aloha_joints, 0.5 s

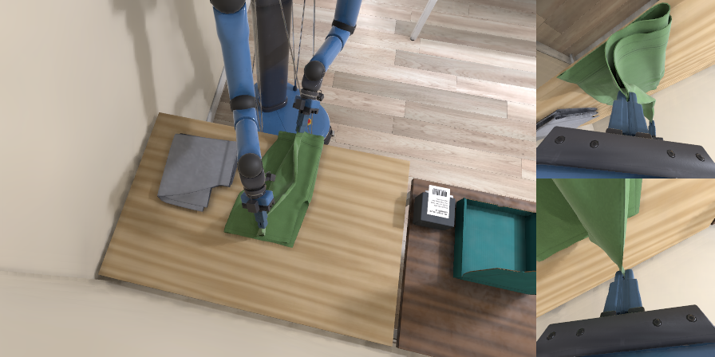R joints 13 27 93 4 -80 28, 701 -350 169, 65 -9 -76, 52 78 35, 2. L joints -48 -16 125 -10 -59 -28, 386 -75 88, 63 -47 -62, 78 37 51, 3. Torso joints 632. Base. Camera 929 -396 1280, -31 10 -94, 36 93 -2
[-0.841, -0.277, 2.183, -0.182, -1.021, -0.482, 0.03, 0.235, 0.472, 1.630, 0.064, -1.394, 0.488, 0.02, 0.632, 0.000, 0.000, 0.000]

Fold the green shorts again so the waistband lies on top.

[-0.930, -0.241, 2.111, -0.264, -1.061, -0.681, 0.03, 0.385, 0.395, 1.581, 0.280, -1.295, 0.377, 0.00, 0.632, 0.000, 0.000, 0.000]
